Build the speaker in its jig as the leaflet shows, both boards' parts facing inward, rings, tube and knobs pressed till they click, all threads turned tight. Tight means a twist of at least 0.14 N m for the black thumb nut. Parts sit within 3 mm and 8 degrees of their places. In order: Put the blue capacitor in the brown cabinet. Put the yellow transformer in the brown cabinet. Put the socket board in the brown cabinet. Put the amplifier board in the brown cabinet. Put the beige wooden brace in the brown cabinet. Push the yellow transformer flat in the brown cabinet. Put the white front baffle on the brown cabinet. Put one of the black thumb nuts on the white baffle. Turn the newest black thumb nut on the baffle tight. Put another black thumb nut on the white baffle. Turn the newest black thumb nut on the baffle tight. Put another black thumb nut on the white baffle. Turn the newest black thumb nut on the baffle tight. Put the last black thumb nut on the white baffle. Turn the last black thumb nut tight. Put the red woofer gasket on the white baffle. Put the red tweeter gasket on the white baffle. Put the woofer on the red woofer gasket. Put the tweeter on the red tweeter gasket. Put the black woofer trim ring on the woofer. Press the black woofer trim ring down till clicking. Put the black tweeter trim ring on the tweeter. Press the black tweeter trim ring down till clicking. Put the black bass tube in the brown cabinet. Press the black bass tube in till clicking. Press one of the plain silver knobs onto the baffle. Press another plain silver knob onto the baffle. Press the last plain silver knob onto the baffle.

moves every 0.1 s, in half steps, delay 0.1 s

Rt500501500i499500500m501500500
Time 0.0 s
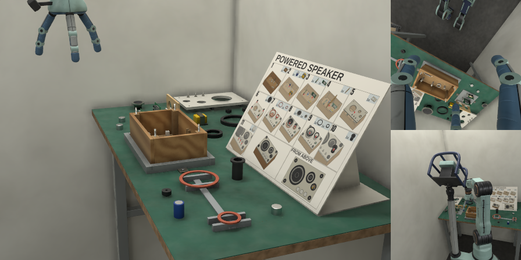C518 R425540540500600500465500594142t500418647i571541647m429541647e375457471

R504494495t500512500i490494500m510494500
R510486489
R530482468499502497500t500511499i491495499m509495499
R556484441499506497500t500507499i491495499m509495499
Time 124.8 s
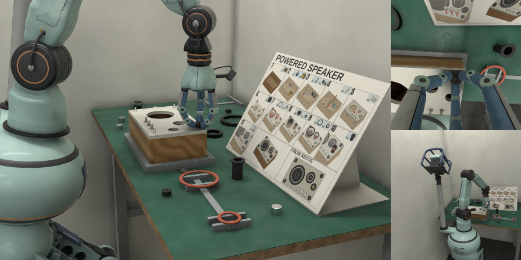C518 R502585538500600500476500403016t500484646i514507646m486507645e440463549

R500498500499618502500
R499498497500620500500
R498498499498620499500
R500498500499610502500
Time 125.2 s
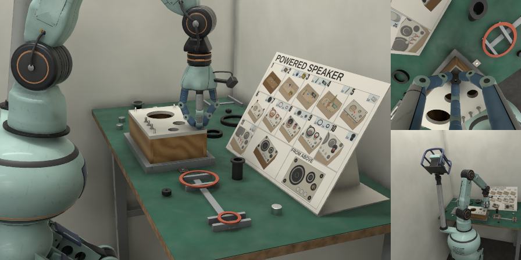C518 R502585538500600500405500468016t500484646i513507646m485507646e440463549

R500498500499570502500
R500498500500526500500
Rt500509496i489495494m510494495
Rt500507497i491497495m508496496
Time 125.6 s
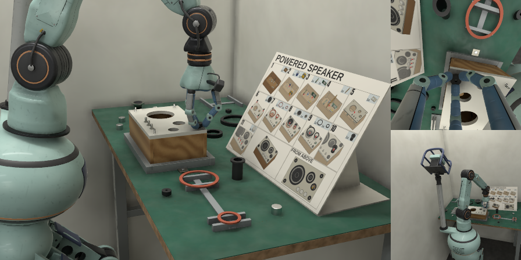C518 R502585538500600501400500499016t500484646i514508646m485507646e440463549

hold
hold
Ri490496495m508495496
hold
R498496499
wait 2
Rt500505498i493497497m506497497
R498496499500494500500t500502499i498499499m502499499
R500496500500452500500t500499500i501501500m499501500
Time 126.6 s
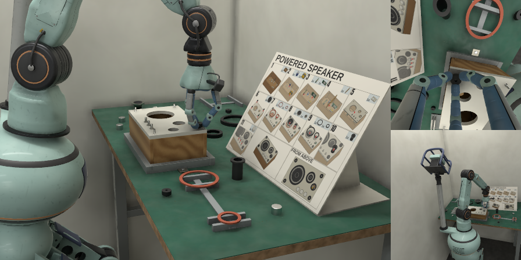C518 R502585538500600501400500498017t500484646i514508646m485508646e440463549

R500496500500406500500t500497500i503502500m497502500
R500498500501386498500t500497500
R500500500501382498500
R498500499500380500500i502501500
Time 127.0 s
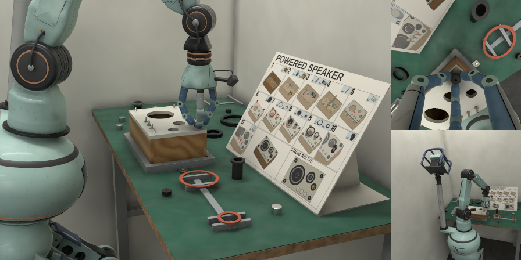C518 R502585538500600500432500427023t500480646i517510646m482509646e439463549

R500500500500382500500t500499500m499501500
R500500500501382498500t500498500i502501500
R500500500503382499500
R500500500502380501500
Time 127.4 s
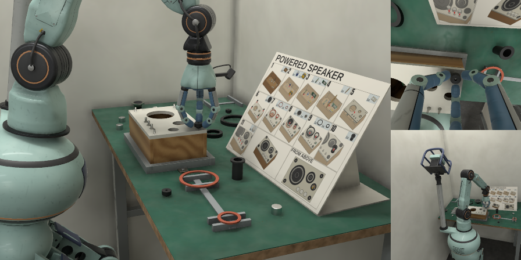C518 R502585538500600501514501401027t500479646i518511646m481510646e439463549

R500500500500380500500
R500500500501380498500
R500500500501380498500
R500500500500382500500m500501501
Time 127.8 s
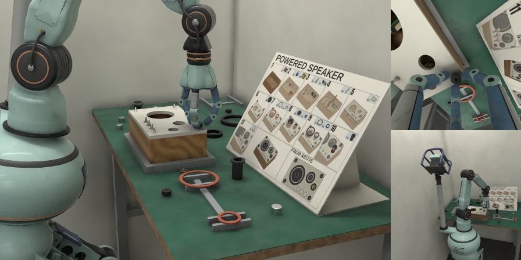C518 R502585538500600500587500450027t500478646i519511646m481510646e439463549

R500500500500382500500
R500500500500384500500
R500500500500382500500
R500500500500380500500
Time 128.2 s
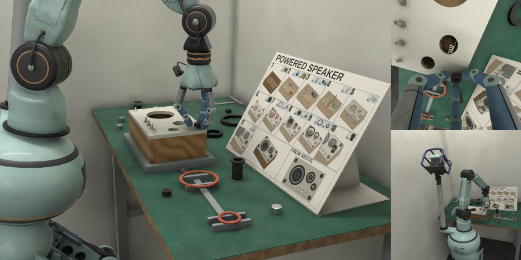C518 R502585538500600500597500525028t500478646i519511646m481511647e439463549

R500500500503380499500
R500500500503384499500
R500500500500382500500
R500500500498382499500
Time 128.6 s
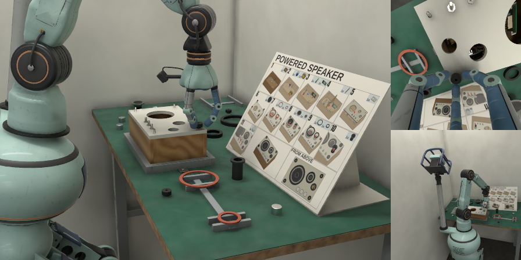C518 R502585538500600501530500595028t500478646i519511646m481511647e439463549

R500500500501380498500
R500500500501380498500
R500500500500382500500
R500500500500380500500
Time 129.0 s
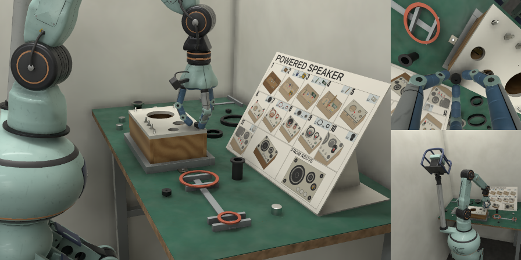C518 R502585538500600500444500583028t500478646i519511646m481511647e439463549

R500500500501388498500
R500500500501432498500
R500500500500476500500
hold
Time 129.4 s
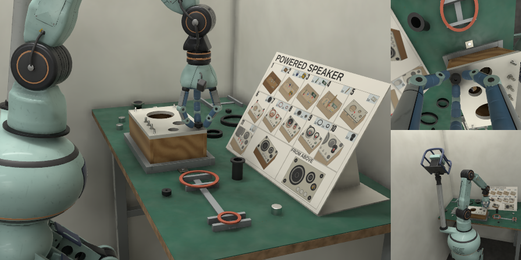C518 R502585538500600500410500543028t500478646i519511646m481511647e439463549

hold
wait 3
R500502500
hold
hold
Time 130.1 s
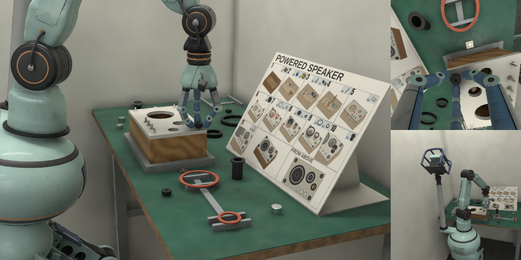C518 R502585538500600500410500543028t500478646i519511646m481511647e439463549

hold
Rt500504501i497498501m505497500
R501502498500502500500
Rt500504500i496498500m505497499
R500500500500508500500t500501499i499499499m502498499
R500500500500548500500t500504498i495497497m506496497
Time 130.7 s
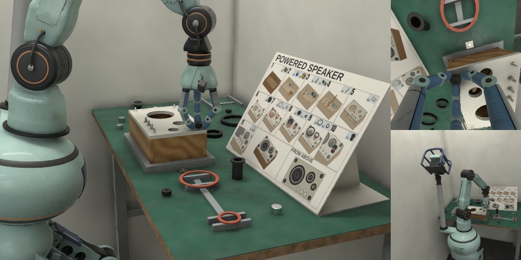C518 R502585538500600500410500544021t500482647i516509647m484509647e440463549

R501500498500594500500t500507497i491495495m511493494
R501500498499614502500t500510496i488493494m514491492
R501500498499620502500t500510495i488493493m515489491
R501500498499620502500
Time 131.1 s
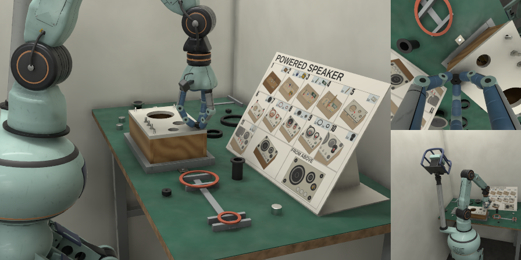C518 R502585538500600501459499591016t500484646i514508645m486510646e440463549

R501498498500618500500
R501498498500618500500m513489492
R501500498499618502500
R501500498499618502500
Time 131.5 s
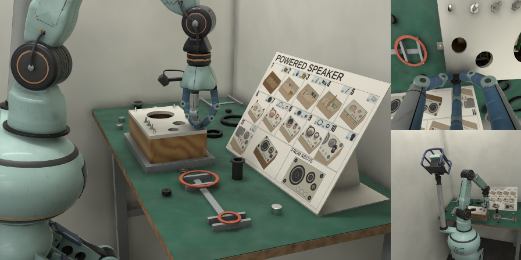C518 R502585538500600501545499589016t500485645i514508645m487510646e440463549

R501498498497620501500
R501498498499618502500
R501498498500620500500
R501498498500618500500i487495493m511489492
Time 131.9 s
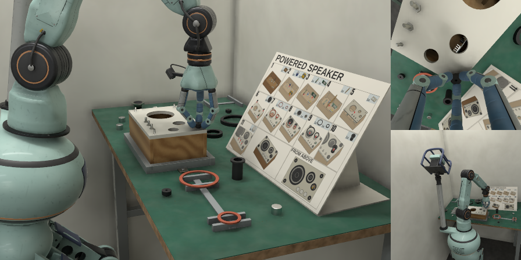C518 R502585538500600501598500520016t500484645i515507645m488510646e440463549

R500498500499618502500
R500498500499620502500
R499498497498618499500
R499498497498620499500
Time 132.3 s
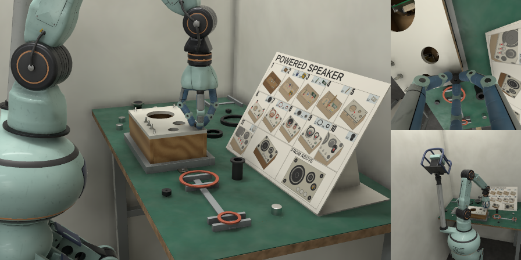C518 R502585538499600500577501436016t500483646i514507645m487509646e440463549

R500498500500620500500
R500498500500620500500
R500498500500618500500
R500498500499620502500
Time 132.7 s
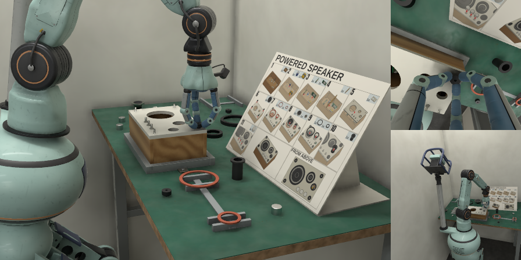C518 R502585538500600500510500400015t500483646i513507645m487508646e440463549

R500498500499618502500
R500498500500618500500i489495495m512489493
R500498500498618499500
R500498500497618501500
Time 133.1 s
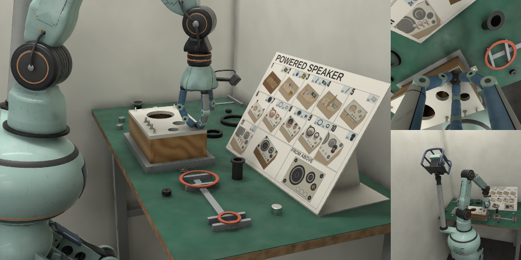C518 R502585538500600501428500431016t500484646i513508644m486509646e440463549

R500498500499612502500
R500498500500570500500i491493494
R502498501500524500500
Rt500508496i493494496m511491493
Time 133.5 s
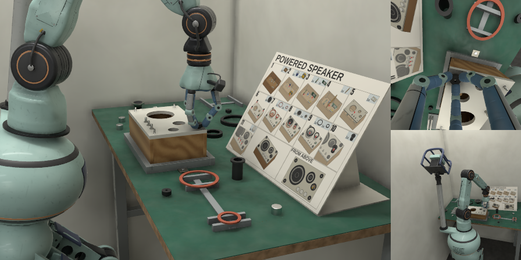C518 R502585538500600500400500497016t500484646i512508645m486508647e440463549

Rt500507497i494495497m510492494
Rt500508496i492494496m511491493
Rt500510495i491493494m513490492
Rt500508497i492495496m510492494
Rt500503499i497498499m503497498
R501496498500492500500t500499500i501501500m499500500
R501496498500450500500t500496500i503501500m497501500
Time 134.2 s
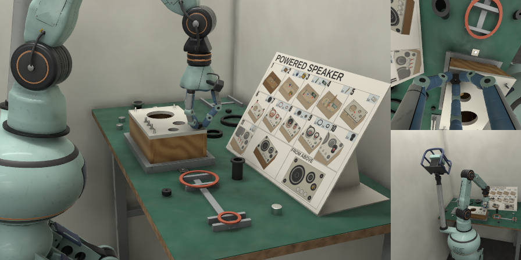C518 R502585538499600500400500498017t500483646i513509646m485509647e440463549

R500498500501406498500i503501500m498501500
R500500500501386498500
R500500500500382500500m498502500
R500500500500382500500i502501501
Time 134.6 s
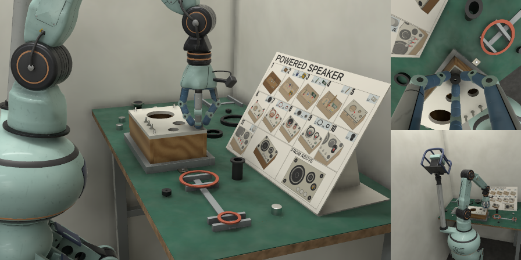C518 R502585538500600500417500444023t500480646i516510646m483510647e439463549

R500500500503382499500t500499501i502501501
R500500500503382499500i502501501
R500500500500380500500
R500500500500382500500t500499500i501501500
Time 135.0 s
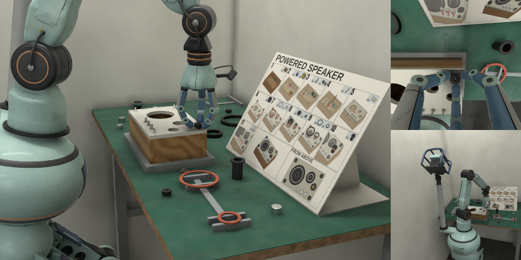C518 R502585538500600501504501400026t500479647i518511647m481511647e440463549

R500500500501382498500
R500500500501382498500i501500500
R500500500500382500500
R500500500500382500500
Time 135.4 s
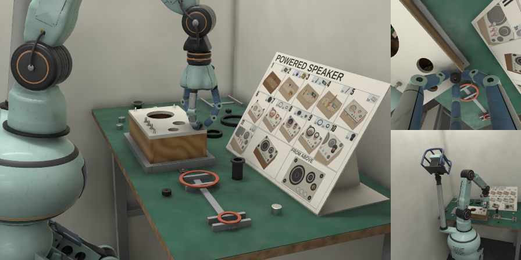C518 R502585538500600500574500432028t500478647i518511647m481511647e439463549

R500500500500382500500
R500500500500380500500
R500500500502382501500
R500500500502382501500
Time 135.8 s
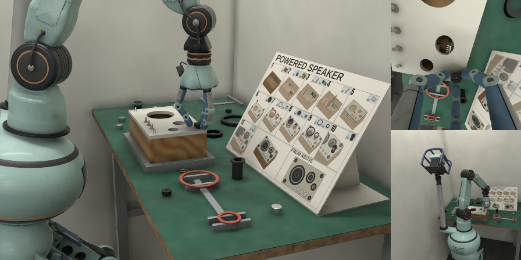C518 R502585538500600500597500525028t500478647i519511647m481511647e440463549

R500500500501380498500
R500500500501382498500
R500500500500382500500
R500500500500380500500
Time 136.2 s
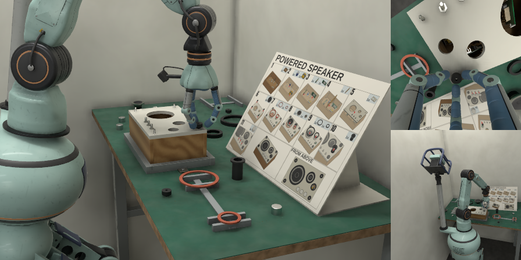C518 R502585538500600501550500586028t500478647i519511647m481511647e439463549

R500500500501382498500
R500500500501382498500
R500500500500382500500
R500500500500382500500
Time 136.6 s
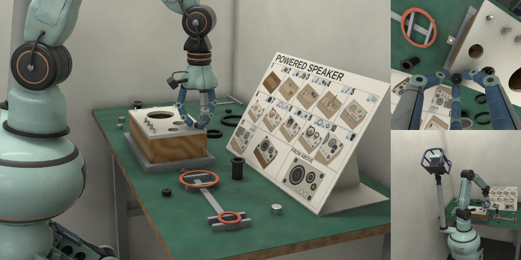C518 R502585538500600501464499593028t500478647i519511647m481511647e439463549

R500500500501390498500
R500500500501430498500
hold
R500500500500496500500
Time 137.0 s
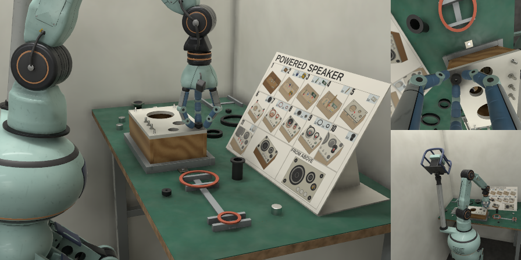C518 R502585538500600500410500544028t500478647i519511647m481511647e439463549

hold
hold
R500502500t500505500i496498500m505497500
R499504502500502500500
Rt500505500i496498500
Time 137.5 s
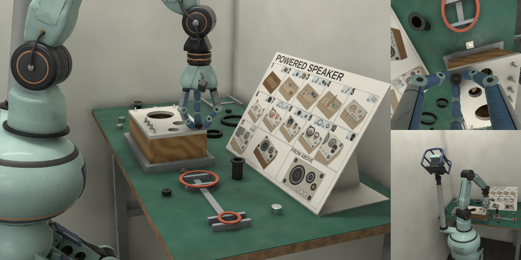C518 R502585538500600500410500543022t500481647i517510647m484510647e440463549

R498502499500508500500t500502499i497498499m503498498
R498500499500548500500t500508496i490494494m511494494
R500500500499594502500t500514493i483490490m518489489
R500500500499616502500t500516492i480490488m521487487
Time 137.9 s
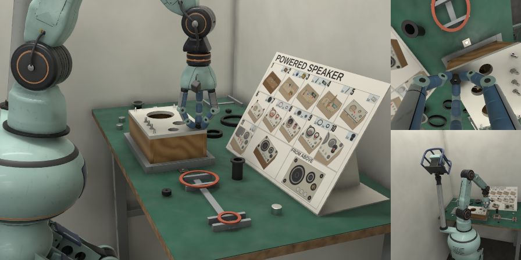C518 R502586538500600500431499573016t500484646i514507645m486509646e440463549

R500500500500618500500
R500498500500618500500
R500498500499618502500i480492489m519486487
R503500499499620502500
